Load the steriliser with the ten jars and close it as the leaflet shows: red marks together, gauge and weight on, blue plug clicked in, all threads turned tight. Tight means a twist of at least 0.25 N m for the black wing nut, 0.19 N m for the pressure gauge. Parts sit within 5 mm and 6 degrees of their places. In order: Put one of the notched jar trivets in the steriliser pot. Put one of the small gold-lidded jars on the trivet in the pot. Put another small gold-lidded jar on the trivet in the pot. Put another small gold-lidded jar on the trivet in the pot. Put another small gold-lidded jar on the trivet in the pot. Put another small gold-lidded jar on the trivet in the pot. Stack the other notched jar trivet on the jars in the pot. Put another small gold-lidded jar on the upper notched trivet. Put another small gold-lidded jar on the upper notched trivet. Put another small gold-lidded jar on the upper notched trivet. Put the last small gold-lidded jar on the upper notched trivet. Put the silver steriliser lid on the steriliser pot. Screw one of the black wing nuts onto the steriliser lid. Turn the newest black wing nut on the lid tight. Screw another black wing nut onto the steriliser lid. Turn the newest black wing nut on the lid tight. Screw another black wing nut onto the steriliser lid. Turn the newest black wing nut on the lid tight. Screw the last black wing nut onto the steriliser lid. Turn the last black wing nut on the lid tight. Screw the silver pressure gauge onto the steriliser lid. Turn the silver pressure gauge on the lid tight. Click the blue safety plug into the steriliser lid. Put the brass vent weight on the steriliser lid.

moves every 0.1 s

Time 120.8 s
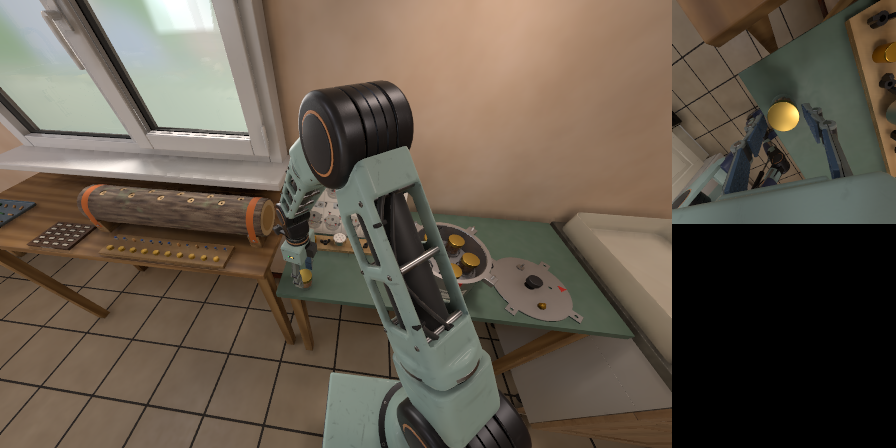C545 R469660352501600500534500594064e499521306

R500509500
hold
hold
R500499500500500500477
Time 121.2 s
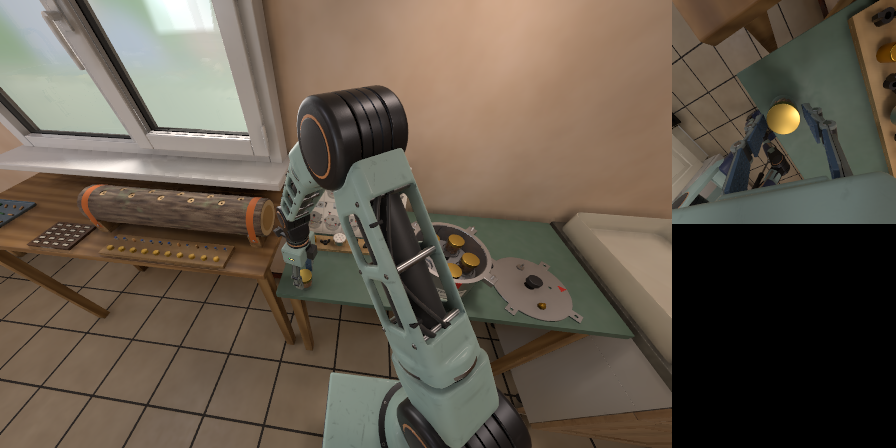C545 R469662352501600500534500594064e499523307

hold
hold
hold
hold
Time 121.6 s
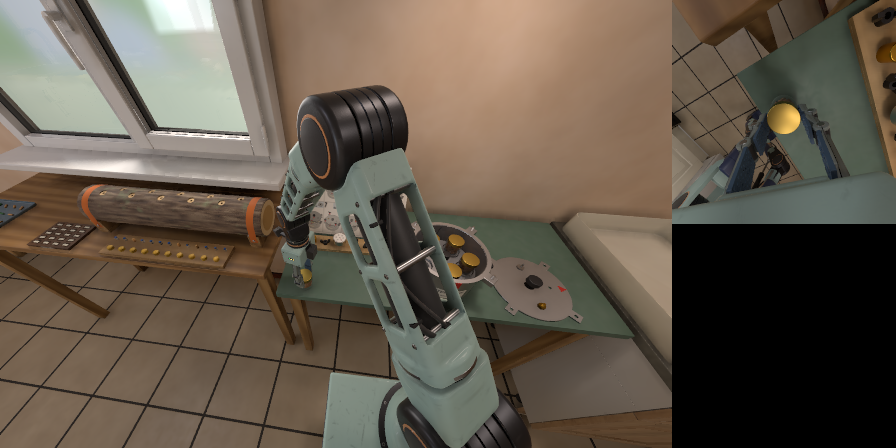C545 R469662352501600500534500594051e499522307

hold
hold
hold
R500489500
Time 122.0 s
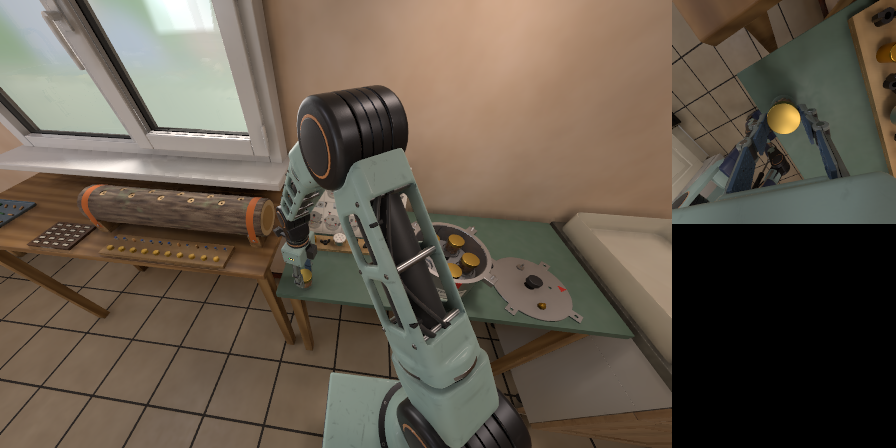C545 R469661352501600500534500594050e499522307

R502477500500501500500
R509464500500507500500
R519458501500514500500
R532463502500523500500
